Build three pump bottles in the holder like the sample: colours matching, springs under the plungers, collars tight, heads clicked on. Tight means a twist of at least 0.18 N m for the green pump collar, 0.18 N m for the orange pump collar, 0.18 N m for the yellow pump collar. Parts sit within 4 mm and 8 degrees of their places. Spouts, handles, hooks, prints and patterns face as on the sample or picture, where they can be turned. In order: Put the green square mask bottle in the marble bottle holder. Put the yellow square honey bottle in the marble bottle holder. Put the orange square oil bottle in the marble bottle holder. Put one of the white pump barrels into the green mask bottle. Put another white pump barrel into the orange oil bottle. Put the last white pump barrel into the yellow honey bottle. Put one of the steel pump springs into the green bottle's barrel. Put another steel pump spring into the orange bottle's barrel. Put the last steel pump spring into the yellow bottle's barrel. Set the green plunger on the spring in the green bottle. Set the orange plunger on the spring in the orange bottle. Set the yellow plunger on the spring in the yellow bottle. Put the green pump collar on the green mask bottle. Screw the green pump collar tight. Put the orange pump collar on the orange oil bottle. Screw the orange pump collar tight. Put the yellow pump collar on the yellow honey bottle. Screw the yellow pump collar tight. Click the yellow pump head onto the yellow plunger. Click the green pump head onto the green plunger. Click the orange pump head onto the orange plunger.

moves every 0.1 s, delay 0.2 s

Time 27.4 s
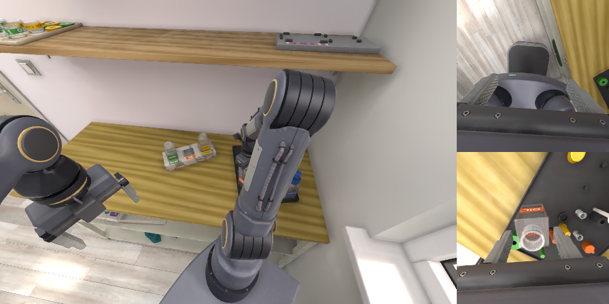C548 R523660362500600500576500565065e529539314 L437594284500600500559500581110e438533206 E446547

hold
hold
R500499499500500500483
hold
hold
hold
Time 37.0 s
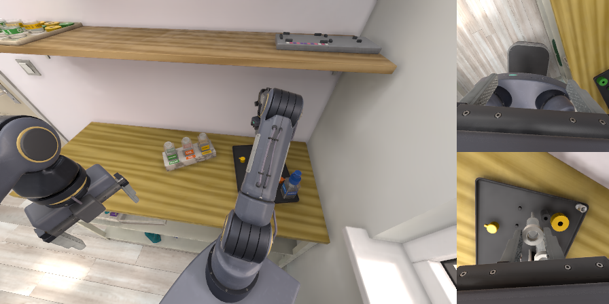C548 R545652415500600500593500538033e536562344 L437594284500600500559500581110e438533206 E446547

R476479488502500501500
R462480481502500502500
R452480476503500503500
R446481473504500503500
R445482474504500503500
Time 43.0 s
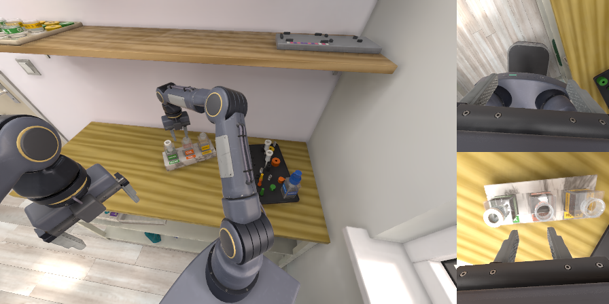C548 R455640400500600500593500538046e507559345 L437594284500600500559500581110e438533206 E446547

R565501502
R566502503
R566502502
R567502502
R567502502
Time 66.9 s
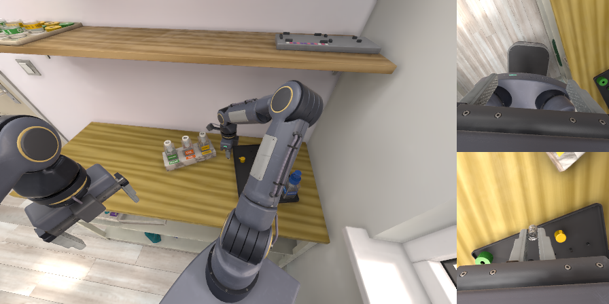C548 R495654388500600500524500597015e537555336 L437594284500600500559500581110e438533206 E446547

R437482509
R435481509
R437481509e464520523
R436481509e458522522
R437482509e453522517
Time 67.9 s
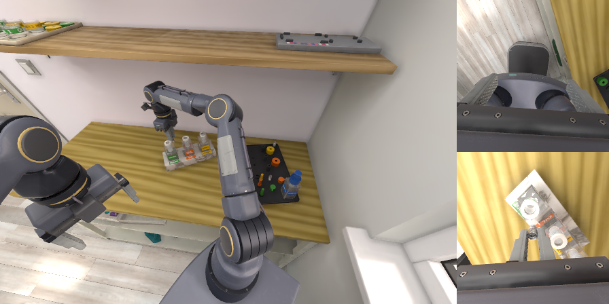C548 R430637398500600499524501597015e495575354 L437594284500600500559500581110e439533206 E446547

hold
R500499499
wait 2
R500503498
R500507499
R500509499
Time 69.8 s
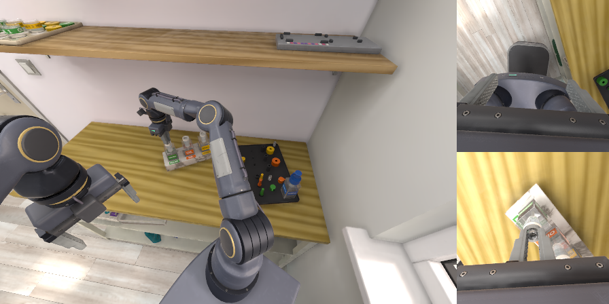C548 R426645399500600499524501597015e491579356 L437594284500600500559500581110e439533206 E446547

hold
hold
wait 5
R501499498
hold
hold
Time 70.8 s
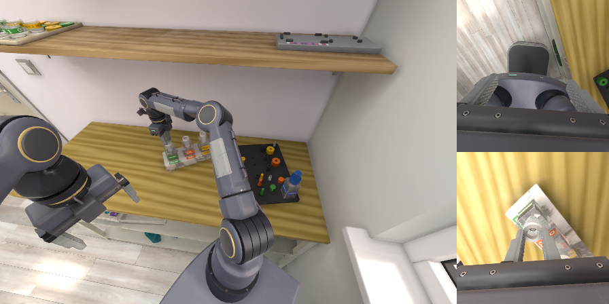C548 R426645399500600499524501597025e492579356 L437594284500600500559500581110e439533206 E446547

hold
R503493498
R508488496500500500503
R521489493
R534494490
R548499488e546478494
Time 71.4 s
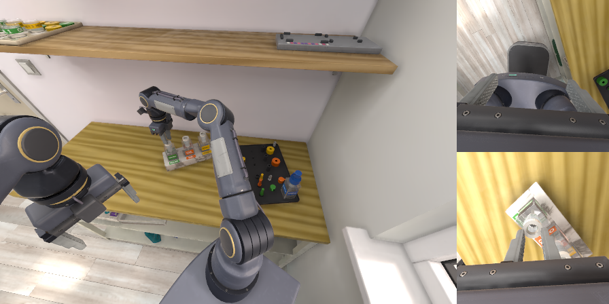C548 R429642398500600499524501597027e496575355 L437594284500600500559500581110e439533206 E446547

R556503486e551478490
R561507485500500500500
R561509484
R560510483
R559510484
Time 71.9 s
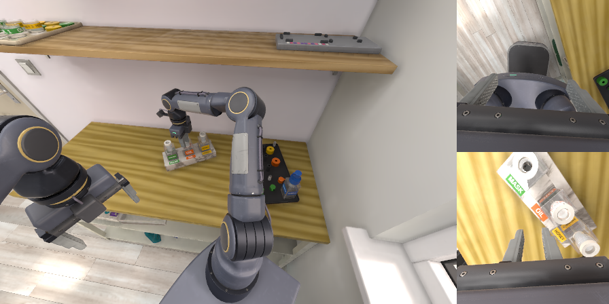C548 R457644392500600500524500597028e521562347 L437594284500600500559500581110e438533206 E446547

R560511484
R560512484e527484473
R560512484
R559512485
R560513485
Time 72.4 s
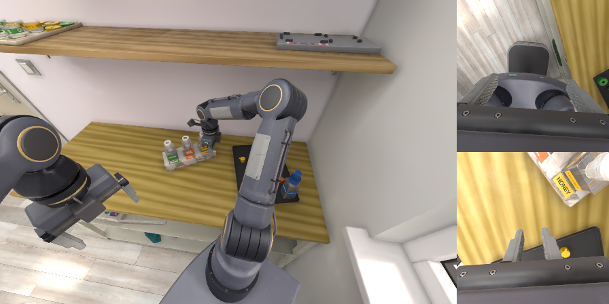C548 R492651383499600500524500597028e537552332 L437594284500600500559500581110e438533206 E446547

R560513485
R559513485
R558513484
R560514484e511497487
R558513485
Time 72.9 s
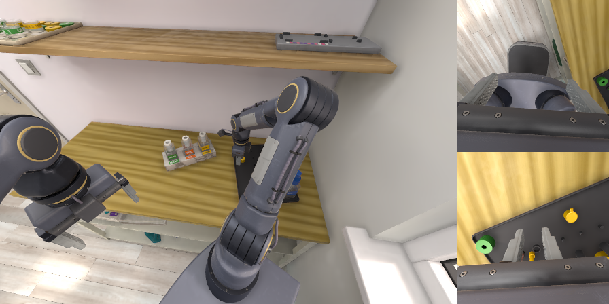C548 R521658376499600500524500597028e541546321 L437594284500600500559500581110e438533206 E446547

R555514485
R549513487
R538511490
R524509493
R512505496
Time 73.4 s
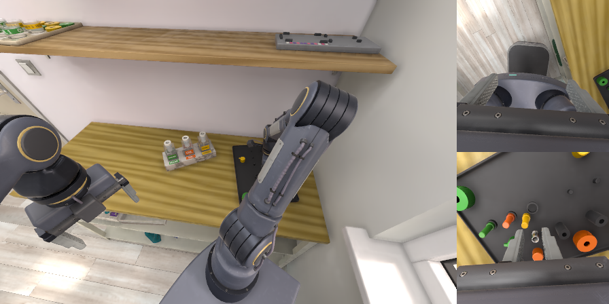C548 R550666369499600500525500597028e548548318 L437594284500600500559500581110e438533206 E446547

hold
hold
hold
hold
hold
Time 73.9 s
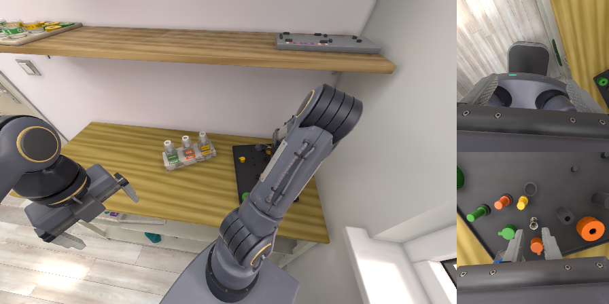C548 R554668368500600500524500597028e549549318 L437594284500600500559500581110e438533206 E446547

hold
R499499500
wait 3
R499509499
R498517500
R499519500
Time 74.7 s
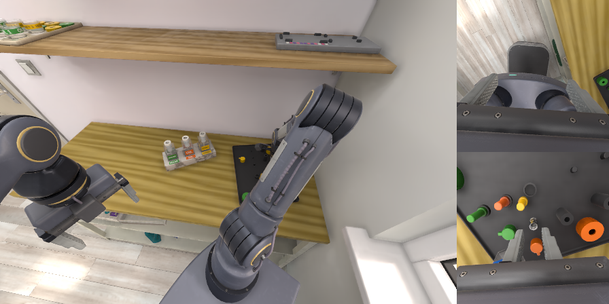C548 R554670368500600500524500597028e550550319 L437594284500600500559500581110e438533206 E446547

R500516500
R500509499
hold
hold
R500499499501500500484
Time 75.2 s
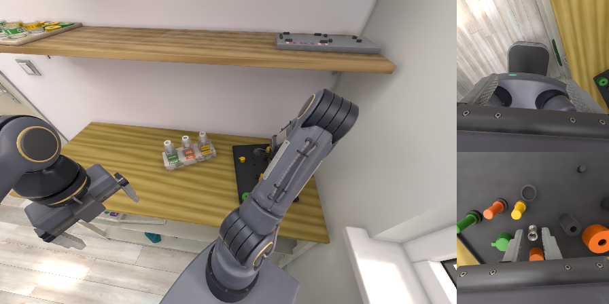C548 R554677368500600500524500597028e553554323 L437594284500600500559500581110e438533206 E446547

hold
hold
hold
hold
hold
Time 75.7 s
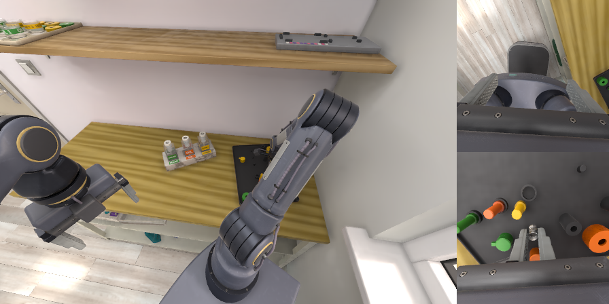C548 R554676368500600500524500597015e553554323 L437594284500600500559500581110e438533206 E446547

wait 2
R499488499
R498477499
R493471501
R487470504
R477471508
R467473511e487491494
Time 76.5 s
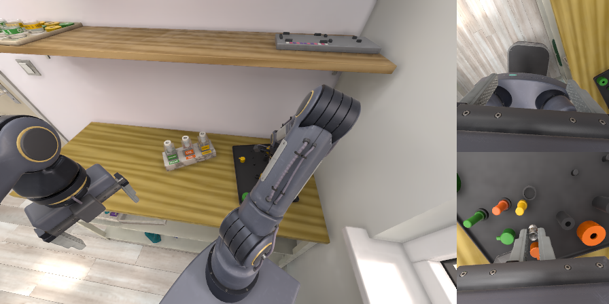C548 R552667369500600500524500597015e547547318 L437594284500600500559500581110e438533206 E446547

R458475514
R450476517
R443478520
R439480521
R438483521
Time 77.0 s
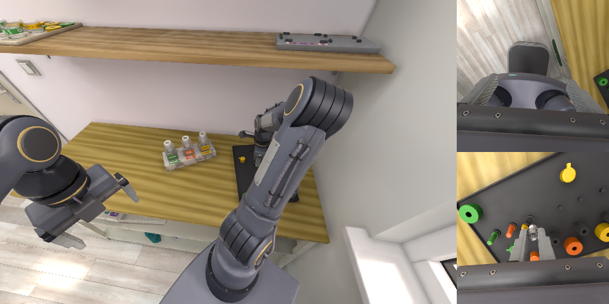C548 R530653377500600500524500597015e540544318 L437594284500600500559500581110e438533206 E446547

R438484521
R438486521e495519533
R439486521e490522535
R439487521e482523536
R439487520e475523535
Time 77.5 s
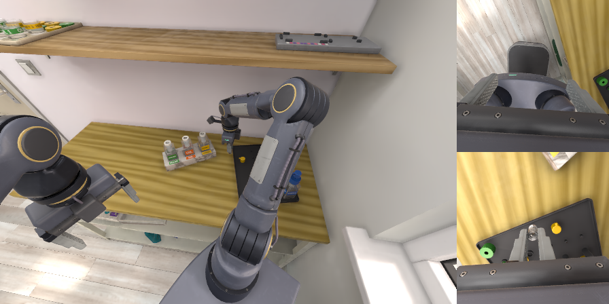C548 R493644390500600500524500597015e537553334 L437594284500600500559500581110e438533206 E446547

R437487521e467525535
R437488522e460527532
R440490520e456527527
R446491518
R459495513
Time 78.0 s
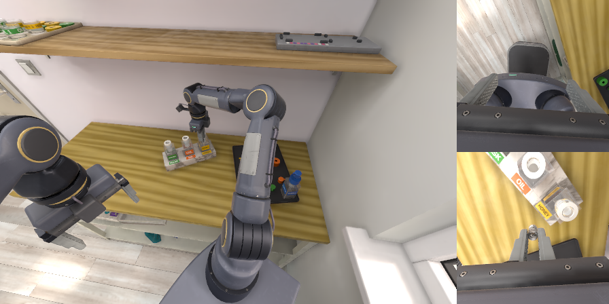C548 R463639401500600500524500597015e518567351 L437594284500600500559500581110e438533206 E446547

R472498509
R487499504
R497499500
hold
hold
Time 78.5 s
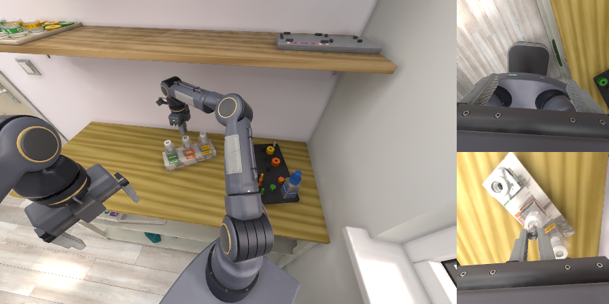C548 R447637407500600500524500597015e506573355 L437594284500600500559500581110e439533206 E446547

R500499499
hold
R500501499
R500505499
R500508499
R500509498
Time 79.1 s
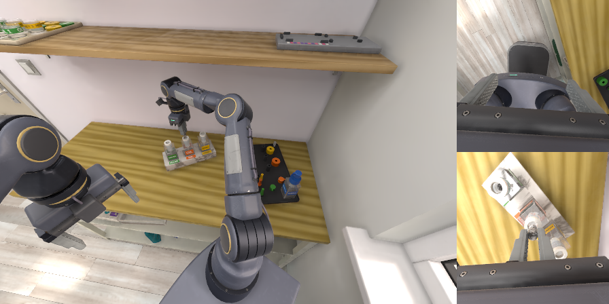C548 R447638407500600500524500597015e506574356 L437594284500600500559500581110e438533206 E446547

R500511498
R501512499
R501509499
hold
R500500498
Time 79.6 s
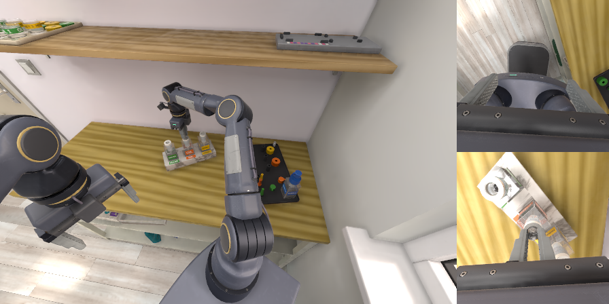C548 R447644407500600500524500597015e507575357 L437594284500600500559500581110e438533206 E446547

hold
hold
R500499499500500500510
hold
hold
hold
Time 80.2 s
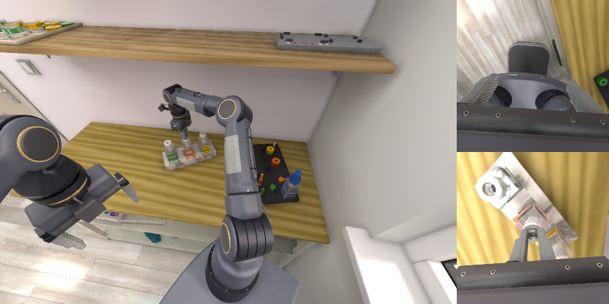C548 R447645407500600500524500597015e506576357 L437594284500600500559500581110e438533206 E446547

hold
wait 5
R501498498
hold
hold
hold
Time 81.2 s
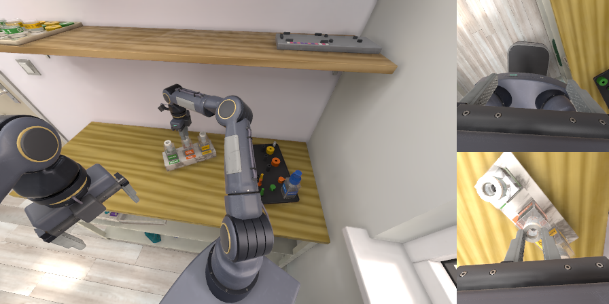C548 R447645407500600500524500597025e507575357 L437594284500600500559500581110e438533206 E446547

R502492499
R507485499500500500503
R518484501500502500500
R530489504500505500500
R543495507500511500500e529491495
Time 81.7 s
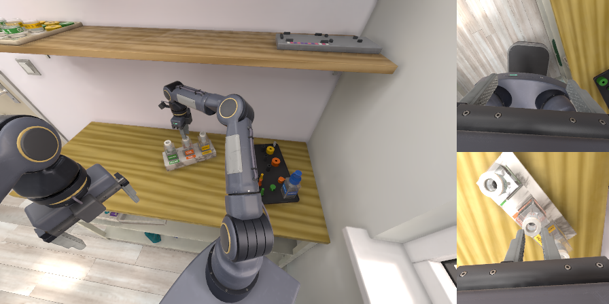C548 R452640408500600500527500596028e509573355 L437594284500600500559500581110e439533206 E446547

R551500508500516500500e533492494
R556505509500518500500
R559508509500519500500
R561510509500520500500
R558511509500519500500
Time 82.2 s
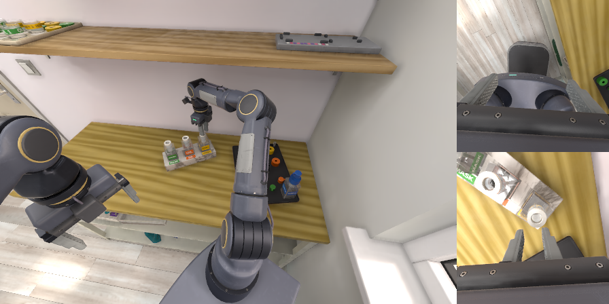C548 R481642413500600500555500584028e525568351 L437594284500600500559500581110e438533206 E446547

R559512509500519500500
R558513509500519500500
R559514509500519499500e521506497
R559514509500519499500e521510499
R557514509500519500500
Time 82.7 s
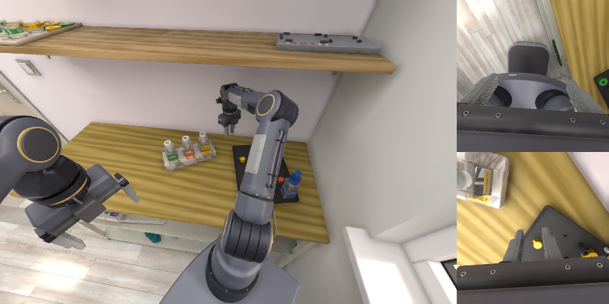C548 R510649418500600500579500562028e537568348 L437594284500600500559500581110e438533206 E446547

R559515509501520500500
R559515509501520500500
R557515509500519500500
R557515509500519500500
R558516509500519499500
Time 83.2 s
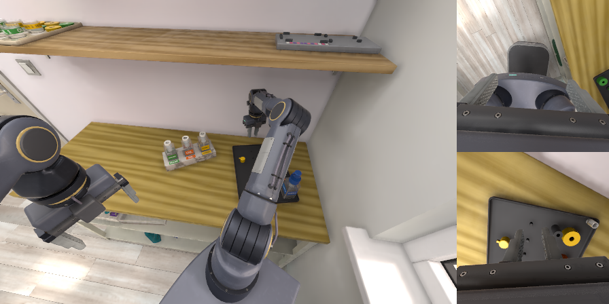C548 R541658424500600500596500529028e547575349 L437594284500600500559500581110e438533206 E446547

R555516508500518499500
R550515507500516500500
R539513505501512500500
R526511503501507500500
R513505501
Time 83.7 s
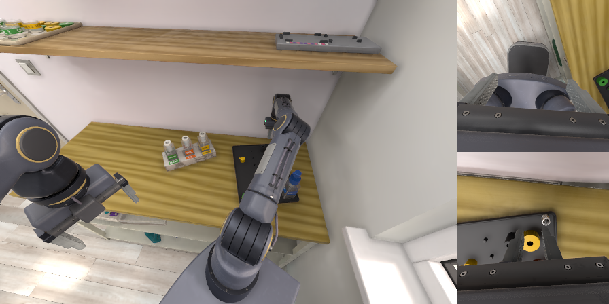C548 R570667428499600500600501498028e552591353 L436594284500600500559500581110e438533205 E446547

hold
R500499499500500499500
hold
R499501499
R499508498
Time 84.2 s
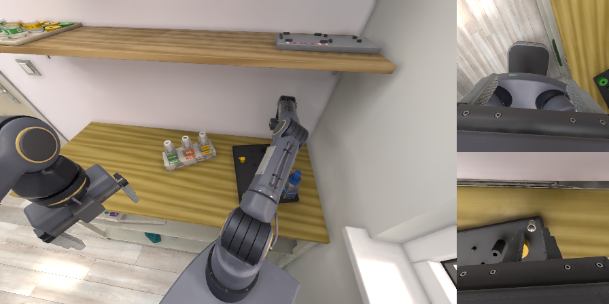C548 R572668429500600500600500496028e553594354 L436594284500600500559500581110e438533205 E446547

R498516497
R499518498
R500514498
R500508499
hold
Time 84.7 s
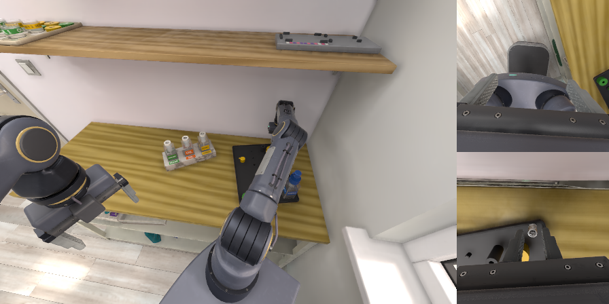C548 R571676428500600500600500496028e553597354 L436594284500600500559500581110e438533205 E446547

hold
R500498498500500500484
hold
hold
hold
hold
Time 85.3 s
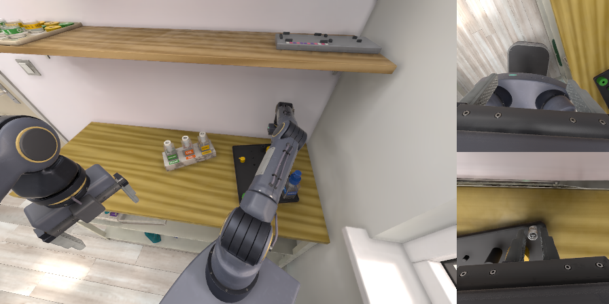C548 R571676428500600500600500496015e553597355 L436594284500600500559500581110e438533206 E446547

hold
R500489499
R499480498
R490478497
R479480496e499481493
R463478494e494473493
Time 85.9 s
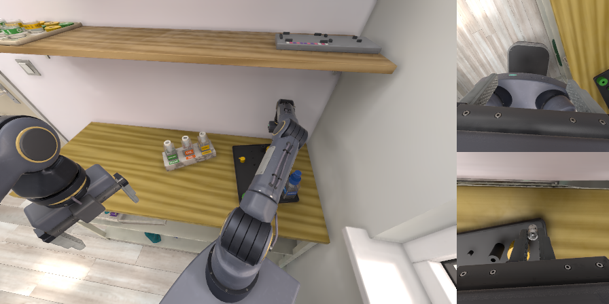C548 R568669428500600500600500496015e552593354 L436594284500600500559500581110e438533206 E446547

R450475492
R441473490
R438474490
R436475490
R437476491
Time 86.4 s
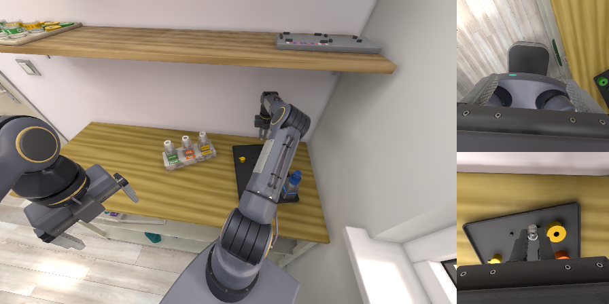C548 R543658425501600500600499496015e545576350 L436594284500600500559500581110e438533206 E446547

R436476491
R437476490e480488500
R438477490
R436478491
R435478490
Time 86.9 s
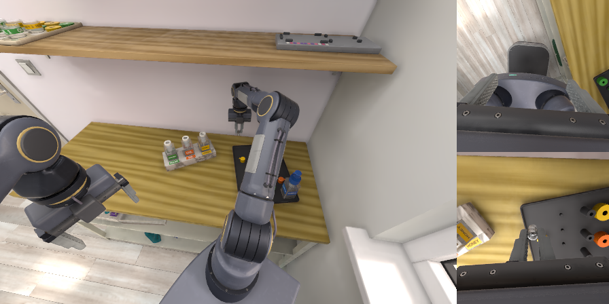C548 R509646420501600500600499496015e533567349 L437594284500600500559500581110e438533206 E446547

R437479490
R439483491
R442487491
R457495493
R474502495
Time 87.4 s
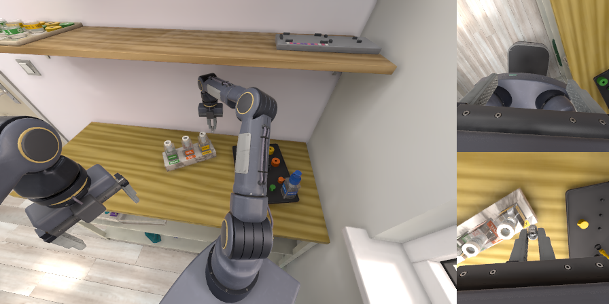C548 R473636416501600500600499496015e518567351 L437594284500600500559500581110e438533206 E446547

R488503497
R497500498
hold
hold
R500503499
R500507499
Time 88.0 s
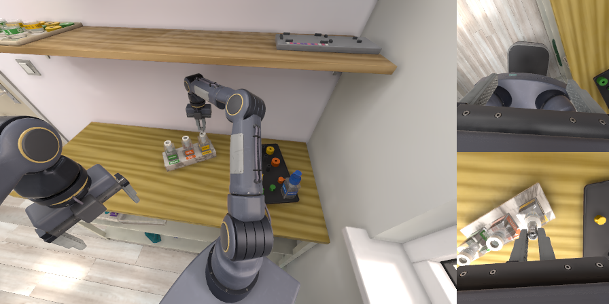C548 R468637415500600500600500496015e514568352 L437594284500600500559500581110e438533206 E446547

R500510499e502507504
R500510499
R501511498
R501511498
R500507498
